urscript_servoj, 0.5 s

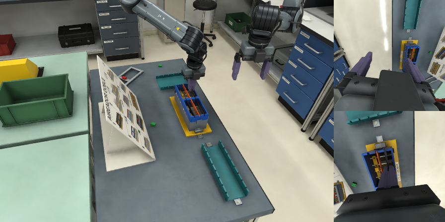R joints 35 48 -80 107 -69 -40 127, 270 -223 963, -7 -2 -100, -21 98 0, 2. L joints 25 -10 -42 88 22 -115 21, 461 -53 1154, 0 0 -100, 0 -100 0, 94. Torso joints 696. Base. Camera 1167 -388 1631, -74 4 -67, 5 100 1
servoj([0.6189, 0.8356, -1.4001, 1.8718, -1.2110, -0.6949, 2.2172]) # right
rq_move(250) # right
servoj([0.4353, -0.1807, -0.7268, 1.5276, 0.3911, -1.9997, 0.3721]) # left
rq_move(0) # left
set_torso([0.696])
set_base([0.000, 0.000, 0.0000])

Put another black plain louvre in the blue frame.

servoj([0.5957, 0.8459, -1.4075, 1.8648, -1.1173, -0.7347, 2.1485]) # right
rq_move(255) # right
servoj([0.4366, -0.1808, -0.7259, 1.5266, 0.3909, -1.9995, 0.3715]) # left
set_base([0.000, 0.000, -0.0002])
